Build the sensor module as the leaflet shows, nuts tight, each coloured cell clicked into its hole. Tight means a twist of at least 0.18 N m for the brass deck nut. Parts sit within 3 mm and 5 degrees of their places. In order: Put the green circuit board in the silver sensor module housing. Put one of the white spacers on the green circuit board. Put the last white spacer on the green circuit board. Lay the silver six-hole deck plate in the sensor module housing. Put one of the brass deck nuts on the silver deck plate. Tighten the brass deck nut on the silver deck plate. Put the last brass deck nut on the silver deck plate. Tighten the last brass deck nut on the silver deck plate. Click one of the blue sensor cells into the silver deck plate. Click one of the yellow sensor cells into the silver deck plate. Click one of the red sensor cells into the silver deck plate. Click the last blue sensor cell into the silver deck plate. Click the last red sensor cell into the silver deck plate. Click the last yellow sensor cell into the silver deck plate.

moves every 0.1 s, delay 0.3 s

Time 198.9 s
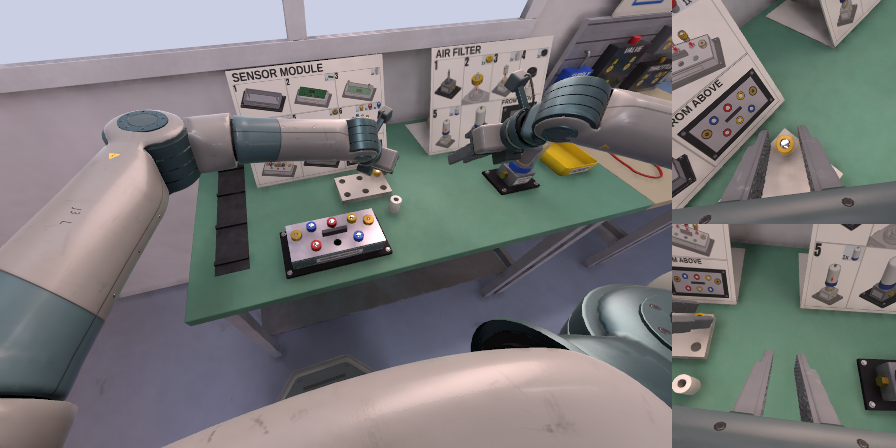C553 R578600377490579560599501516028e657551292 L533623394530575558589500454036e433558326

hold
hold
hold
hold
hold
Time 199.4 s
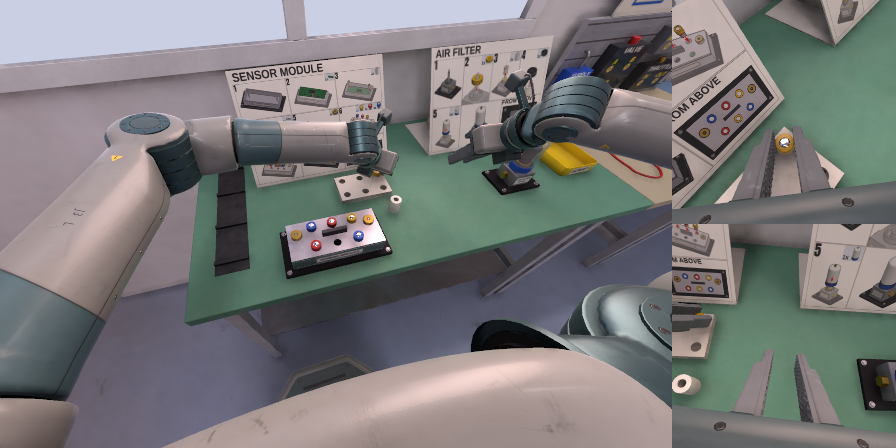C553 R578600377490579560599501516028e657551292 L533624394530576558589500454022e433558326

L499490499
L499479499500499500500
L498466497500497500500e501476501
L496459492500494500500
L490455480500490500500
L484457467500486500500
L478466455500484500500
L474475447500483500500
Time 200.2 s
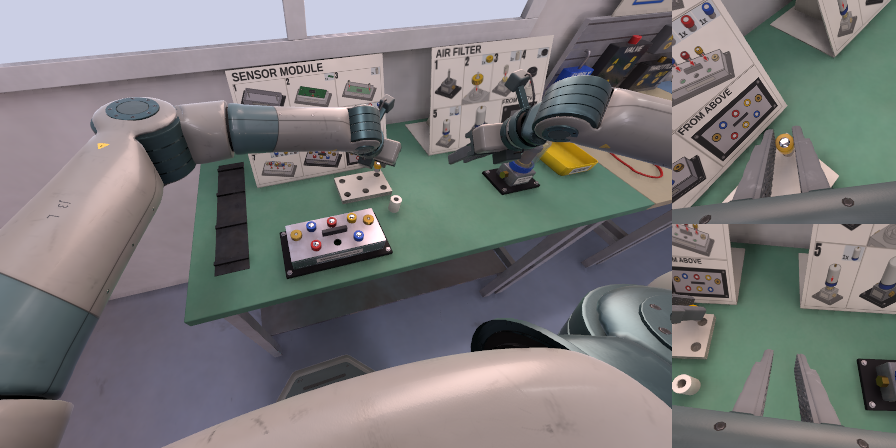C553 R578600377490579560599501516028e657551291 L532614393529575559590500457022e433551326

L471485442500483501500
L471491440500483501500e498488499
L471496439499483501500e501492500
L471499439499483501500e507493500
L470501438499482500500e511493500
